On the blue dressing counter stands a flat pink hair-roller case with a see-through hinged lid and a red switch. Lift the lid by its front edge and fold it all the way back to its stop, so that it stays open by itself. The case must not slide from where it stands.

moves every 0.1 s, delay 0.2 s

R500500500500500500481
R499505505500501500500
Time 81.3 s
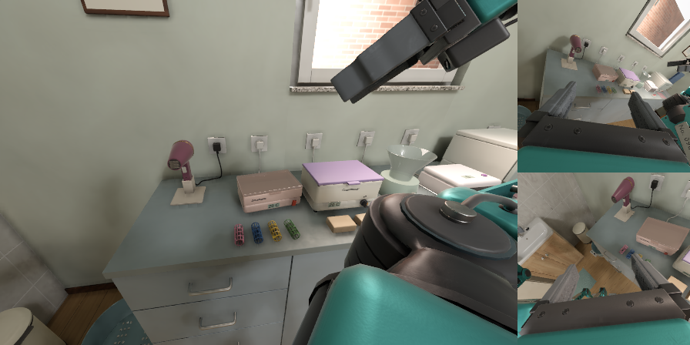C528 R527507313432566531551513585094e604533293 L419528259536523590590466473094e406585188

R498512513500503499464
R498520522500506499500
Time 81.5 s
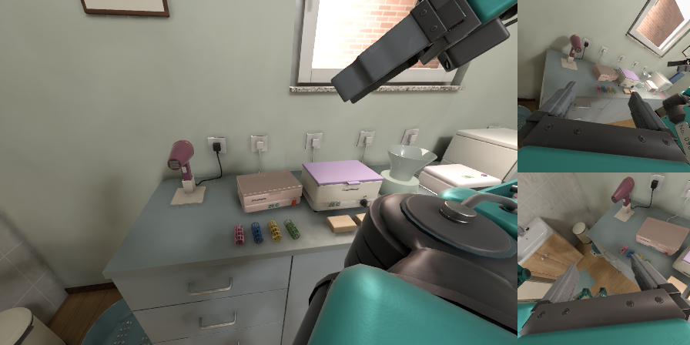C528 R527508313432566531551513585088e604533293 L419528259536523590590466473094e406585188

R497527529500508499463
R496532533500509498500
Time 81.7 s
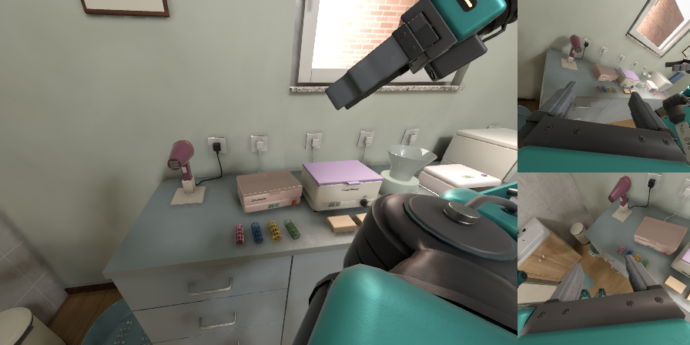C528 R527511317433567533553513584070e604535293 L419528259536523590590466473094e406585188

R496536536501510497462
R495538537501511497500
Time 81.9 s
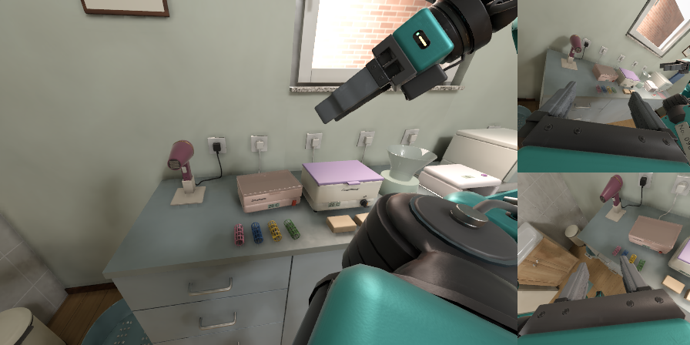C528 R526518324436567537559512580052e605538292 L419528259536523590590466473094e406585188

R496539536500511498462
R496539536500511498500
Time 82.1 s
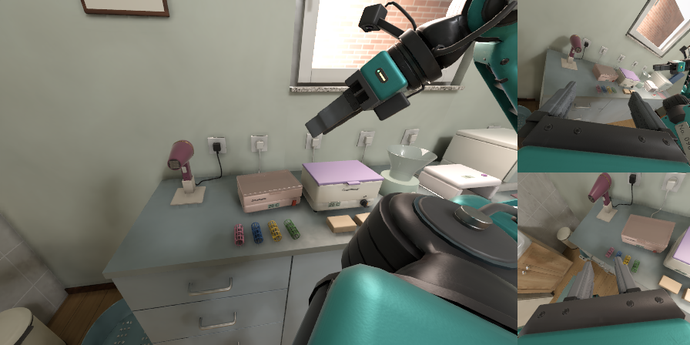C528 R525526332440569542565511575034e605540290 L419528259536523590590466473094e406585188

R496540535501511498500
R496541534501511497500
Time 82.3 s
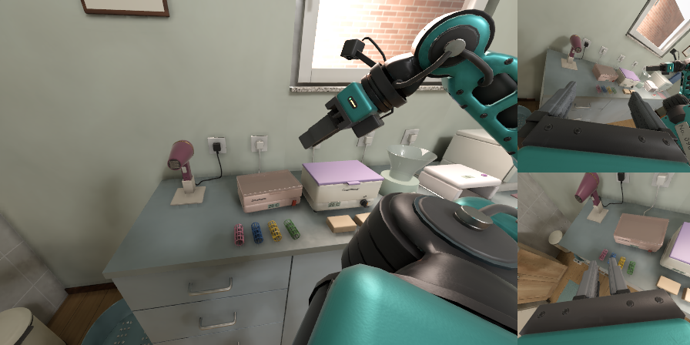C528 R524534340445570546571510570016e605541288 L419528259536523590590466473094e406585188

R496541533500512497500e500493507
R496542531500512498500
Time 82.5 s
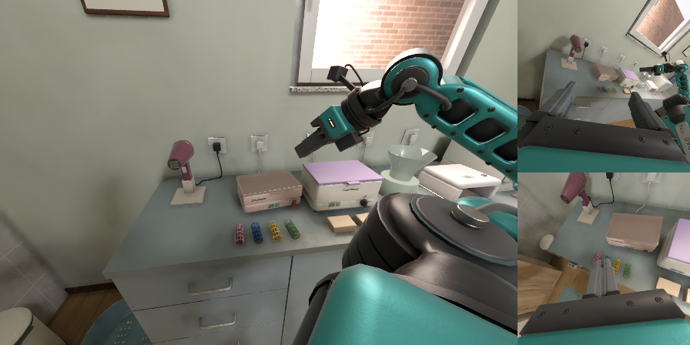C528 R523543347450570550576508564000e606541287 L419528259536523590590466473094e406585188

R496543530501511498500
R496543529501511497500
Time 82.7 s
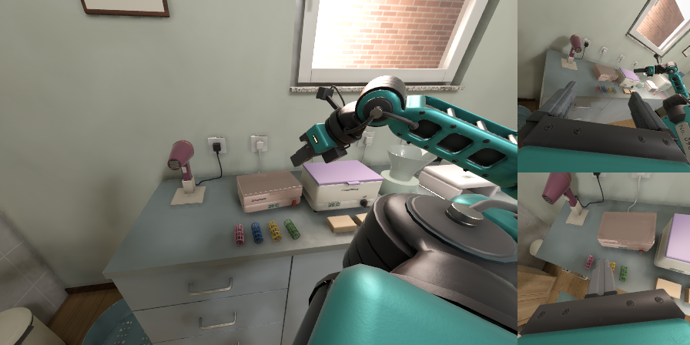C528 R522553355456572554582507557000e605539289 L419528259536523590590466473094e406585188

R496544529500512497500e491495527 Le500501500
R496545528500511498500e489499530
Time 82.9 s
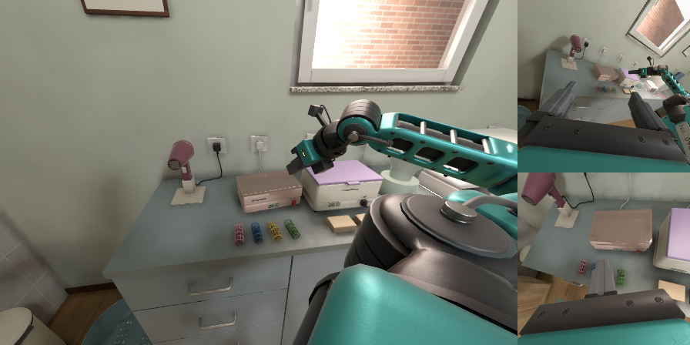C528 R521562361462572558586505550000e605537292 L419528259536523590590466473094e406585188

R496546525501511498500e487501530 Le499500502
R497544522501510498500
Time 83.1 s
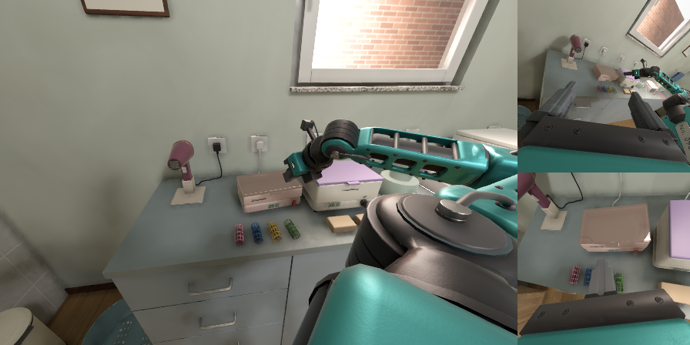C528 R520572367468573561590504543000e603535298 L419528259536523590590466473094e407585188

R497539519501509498500
R498532514500507498500
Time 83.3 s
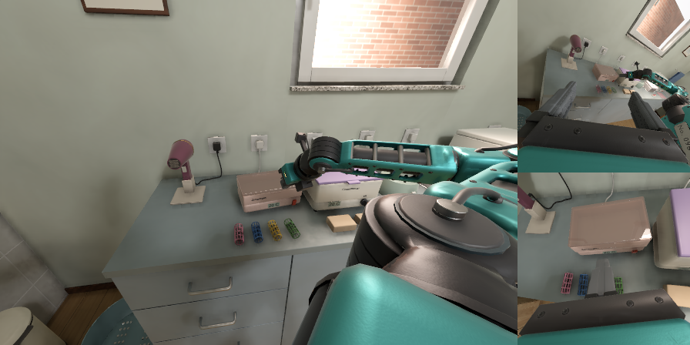C528 R519582372474573563593502536000e600535305 L419527259536523590590466473094e406585188

R499524510500504499500
R500515506
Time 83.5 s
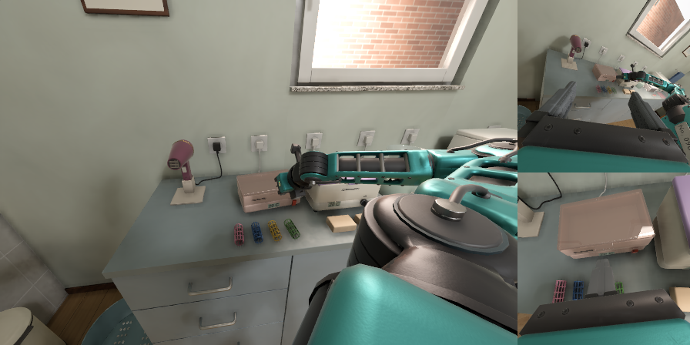C528 R518590376479573565595501530000e597536311 L419527259536523590590466473094e406585188

R500506502500501500500
hold
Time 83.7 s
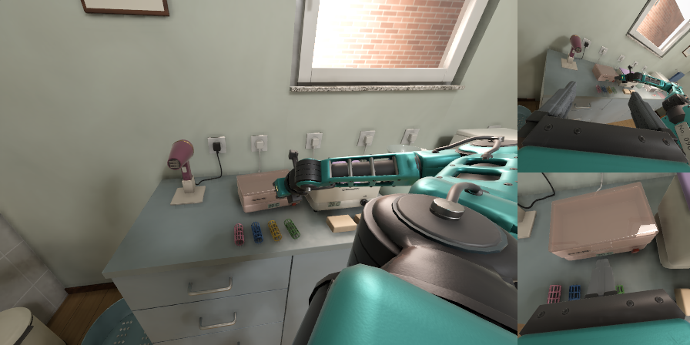C528 R518594378481573565596500528000e594536314 L419528259536523590590466473094e406585188

hold
R497509506
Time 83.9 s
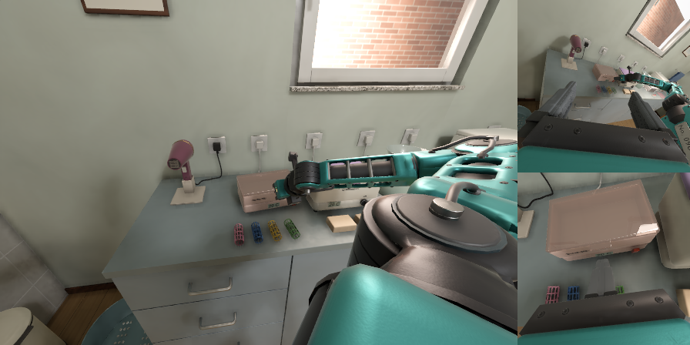C528 R518595378481573565596500527000e594536315 L419527259536523590590466473094e406585188

R494519512
R494523514
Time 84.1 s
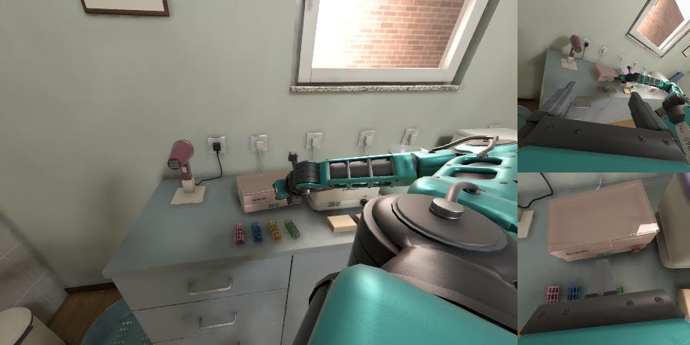C528 R518595379481573566596500527000e594536315 L419527259536523590590466473094e406585188

R496520514
R497515512
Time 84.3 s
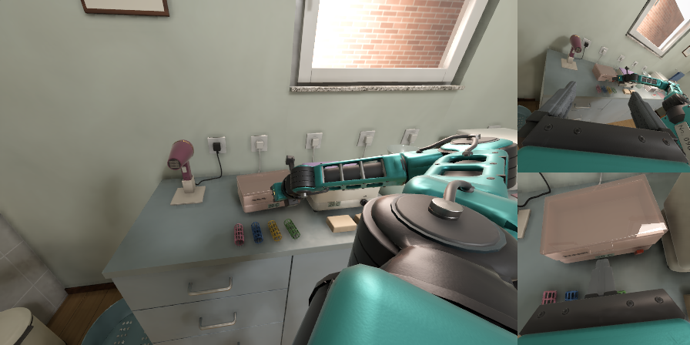C528 R516601382481573565596500527000e591536318 L419528259536523590590466473094e406585188

R497509509
R498502506
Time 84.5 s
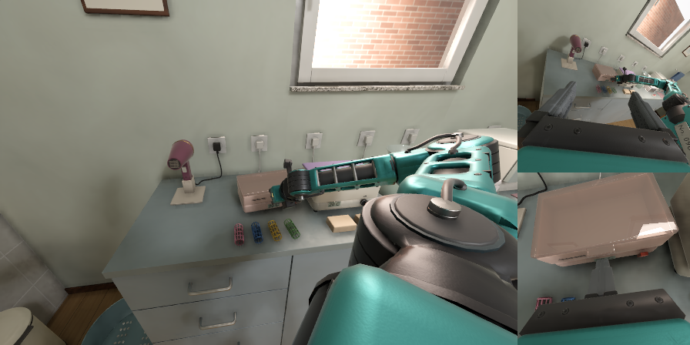C528 R515605385481573565596500527000e589536322 L419527259536523590590466473094e406585188

R499496504
R500490502
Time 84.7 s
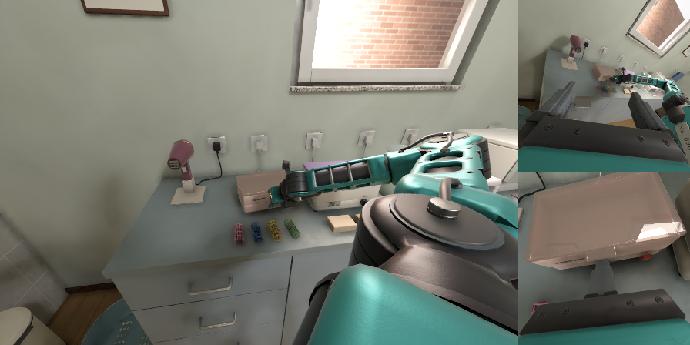C528 R515606387481573565596500527000e587536323 L419527259536523590590466473094e406585188

R501486501
R500480501501500500500
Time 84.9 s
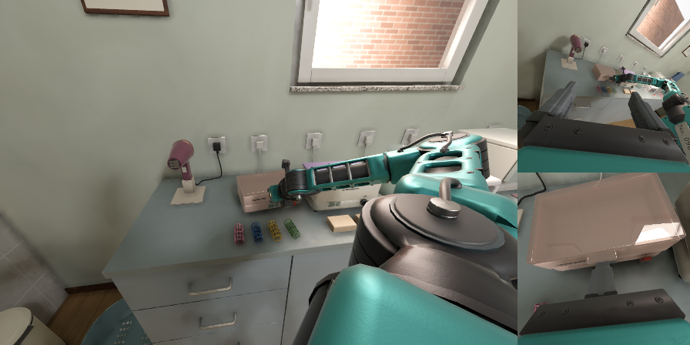C528 R514605387481573565596500527000e587536324 L419527259536523590590466473094e406585188

R499475502
R498471505502500500500
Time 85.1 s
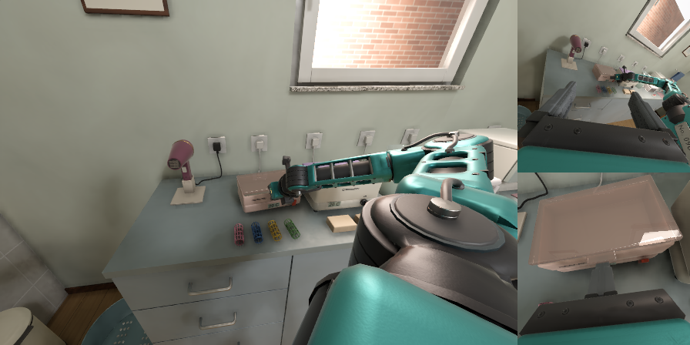C528 R515601387481573566596500527000e588536323 L419527259536523590590466473094e406585188

R498467508e503502496
R496465512502500501500e500504500
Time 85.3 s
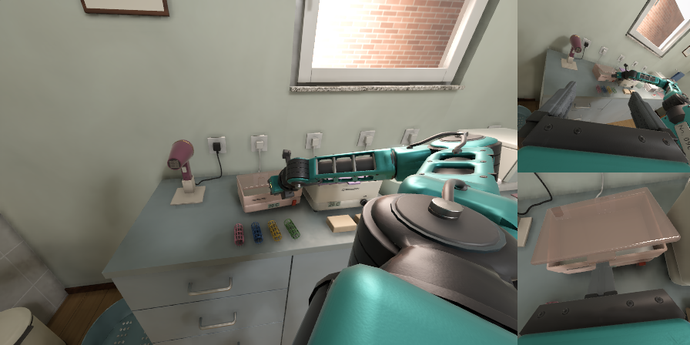C528 R514595388481573566596500527000e589536322 L419527259536523590590466473094e406585188

R495465517503500501500
R494467521
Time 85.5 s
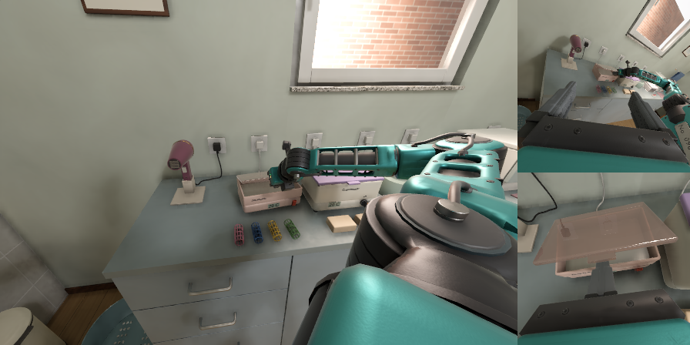C528 R514588390481572567596500527000e589537321 L419528259536523590590466473094e406585188

R493469524502500501500
R492472527503500501500
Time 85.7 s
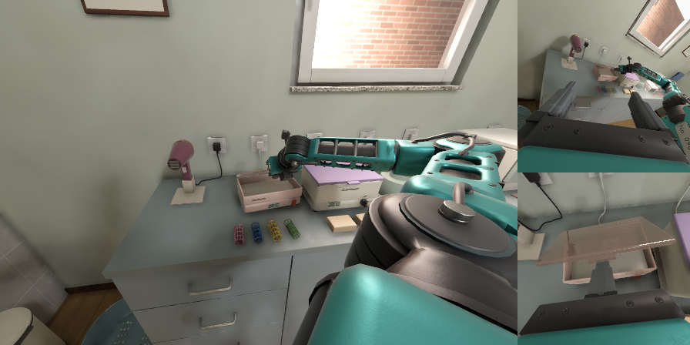C528 R513580394481570569596500527000e589537322 L419528259536523590590466473094e406585188

R492476530503500501500
R491480532
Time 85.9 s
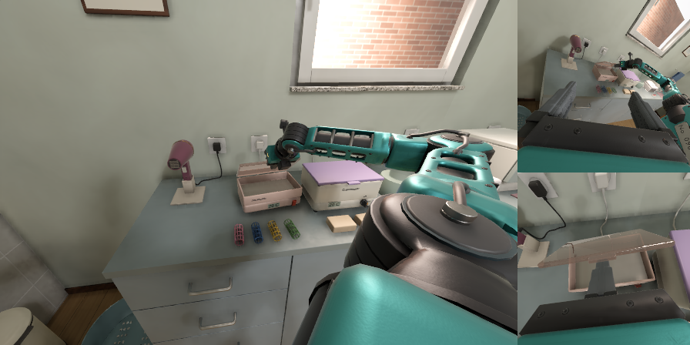C528 R511574400480569570596500527000e587537324 L419528259536523590590466473094e406585188

R490483533502500500500
R490487533503500501500
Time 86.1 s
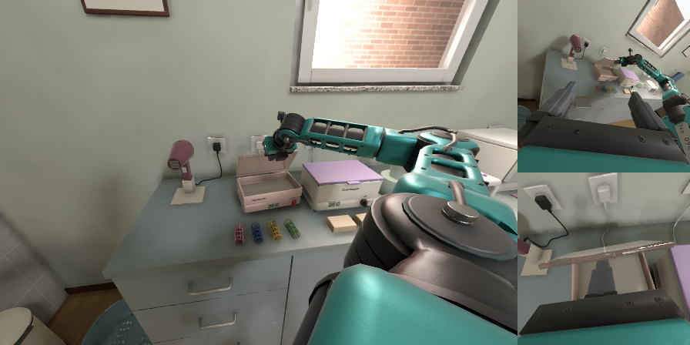C528 R509569407480568571596500527000e583536327 L419528259536523590590466473094e406585188

R491491532503500501500
R493495529
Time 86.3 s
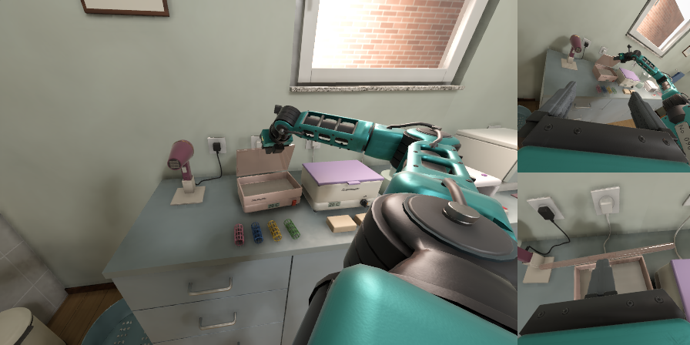C528 R507565414480567572596500527000e579536331 L419528259536523590590466473094e406585188

R493498525502500500500
R494500520
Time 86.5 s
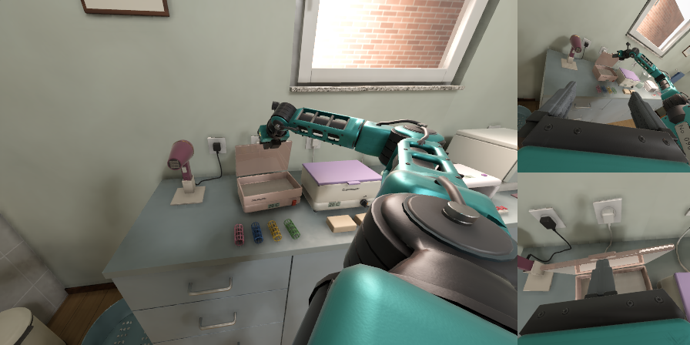C528 R505564421479565573596500527000e575535334 L419528259536523590590466473094e406585188

R496501516502500500500
R497501512
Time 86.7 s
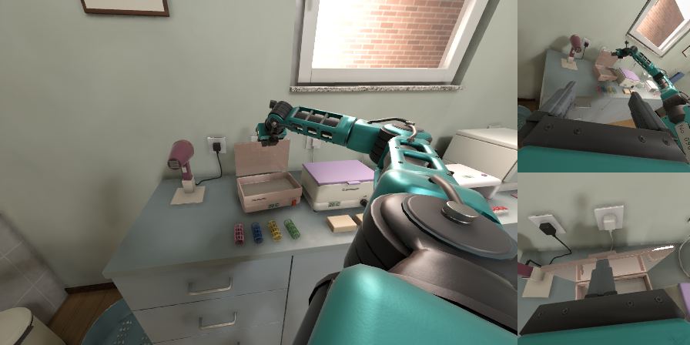C528 R504563426479565573596500527000e571535337 L419528259536523590590466473094e406585188

R498501509
R498501507
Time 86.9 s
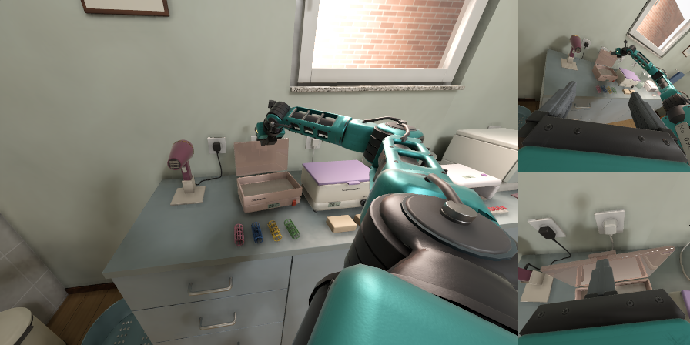C528 R503564429479564574596500528000e568535338 L419528259536523590590466473094e406585188

R499501504
R500501502
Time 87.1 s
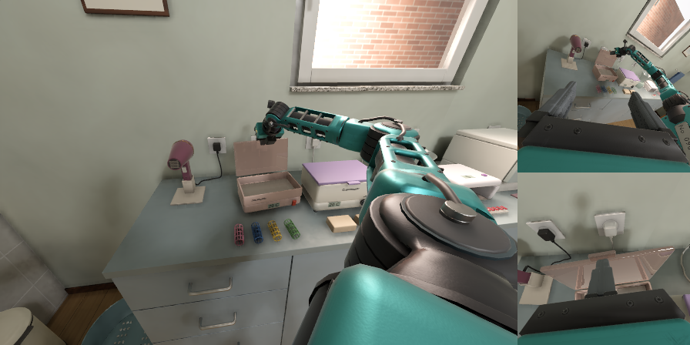C528 R502564431479564574596500527000e567535339 L419528259536523590590466473094e406585188

R500500501
hold
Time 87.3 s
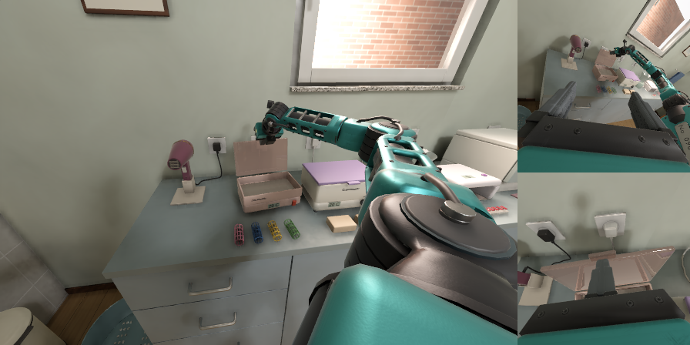C528 R502564432479564574596499528000e566534339 L419528259536523590590466473094e406585188

hold
R502497494
R504493487501500501538
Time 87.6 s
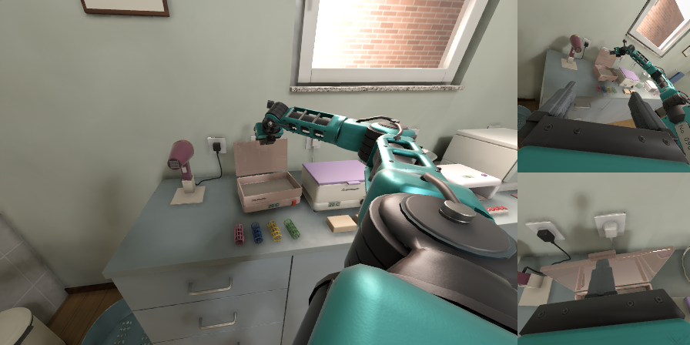C528 R502564432479564574596499528000e566535339 L419528259536523590590466473094e406585188

R506489478
R508486472500500500540
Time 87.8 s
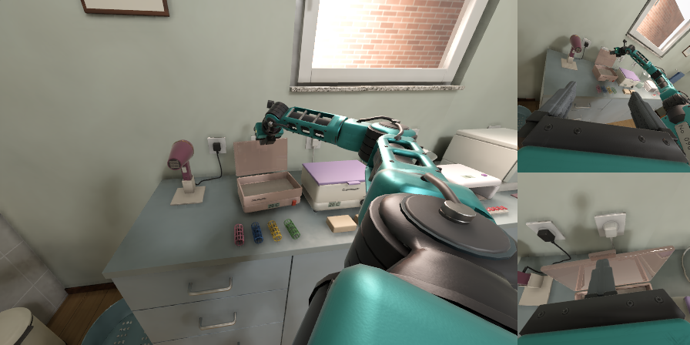C528 R502564431479564574596500528000e567534339 L419528259536523590590466473094e406585188

R509484468499500500540
R509483466499500500540
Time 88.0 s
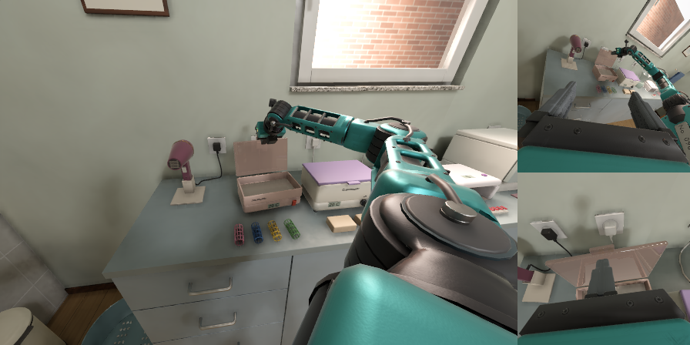C528 R504561426478563575596500528000e570535337 L419528259536523590590466473094e406585188

R508485469500500500540
R507487474500500500540
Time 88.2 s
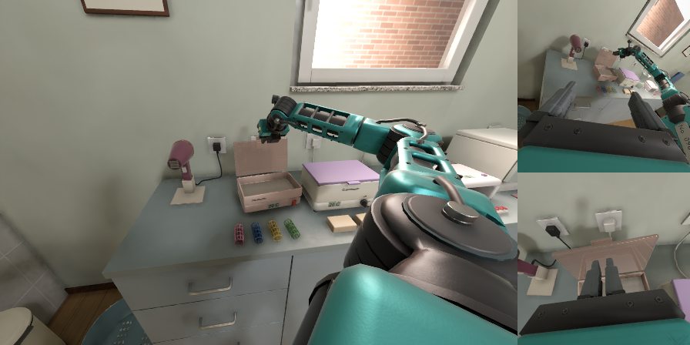C528 R506558419479563575596500527016e575535334 L419528259536523590590466473094e406585188

R505490480499500499540
R504494486499500499540
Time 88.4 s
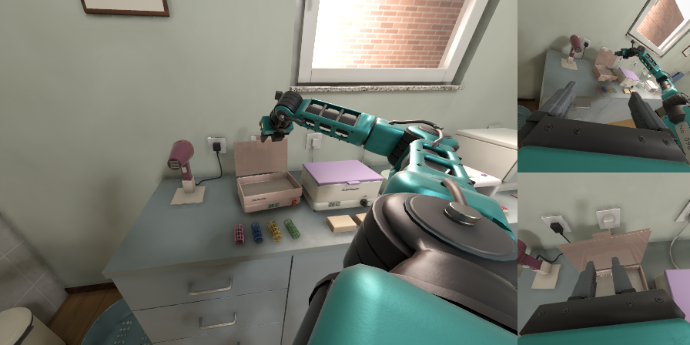C528 R507554412478563575596500527034e579535331 L419528259536523590590466473094e406585188

R502497493500500500540
R501499499500500500533
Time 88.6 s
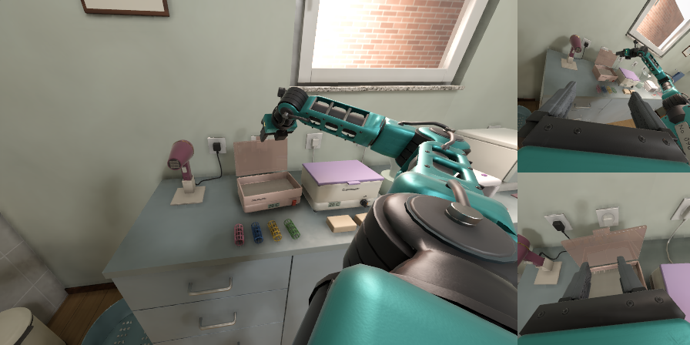C528 R509552408479563575596500527052e581535329 L419528259536523590590466473094e406585188

hold
hold
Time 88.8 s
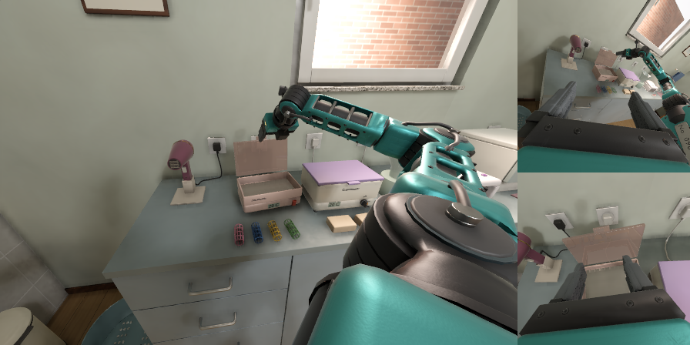C528 R509551406479563575596500527070e582535328 L419528259536523590590466473094e406585188

hold
hold
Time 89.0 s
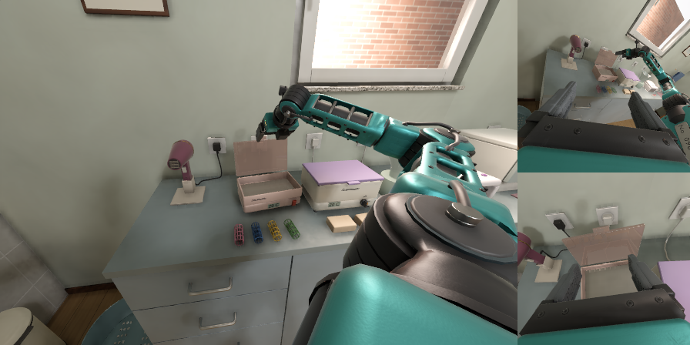C528 R509551406479563575596500527088e582535328 L419528259536523590590466473094e406585188

hold
hold
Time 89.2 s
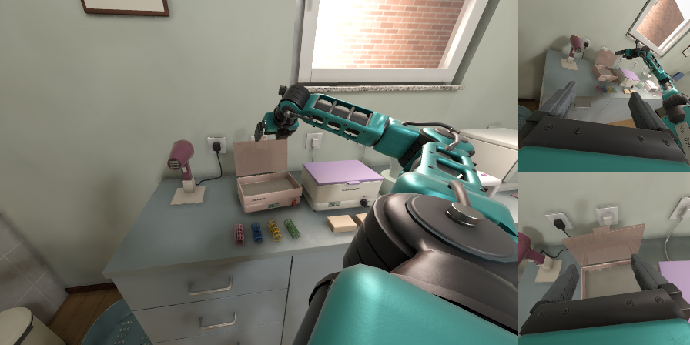C528 R509551406479563575596500528094e582535328 L419528259536523590590466473094e406585188

hold
hold
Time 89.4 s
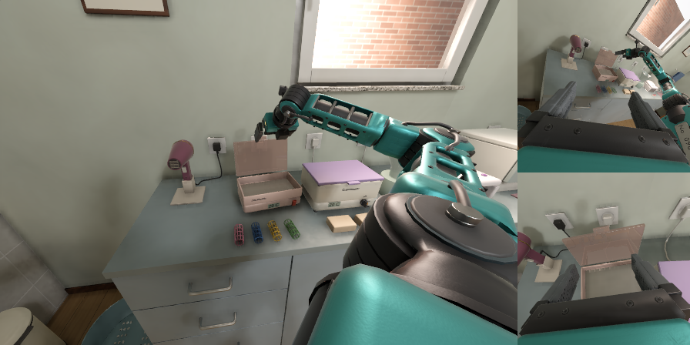C528 R509551406479563575596500528094e582535328 L419528259536523590590466473094e406585188

hold
hold
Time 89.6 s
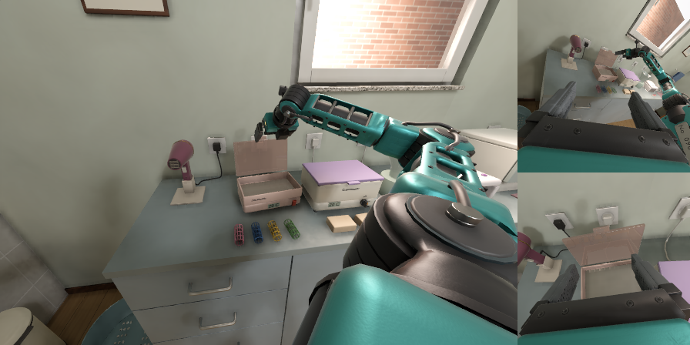C528 R509551406479563575596500528094e582535328 L419528259536523590590466473094e406585188

hold
hold
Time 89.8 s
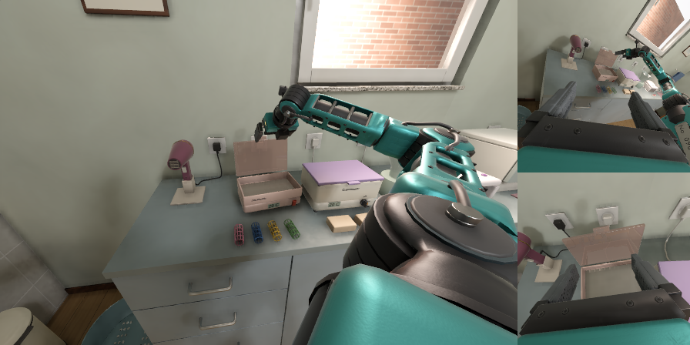C528 R509551406479563575596500528094e582535328 L419528259536523590590466473094e406585188

done
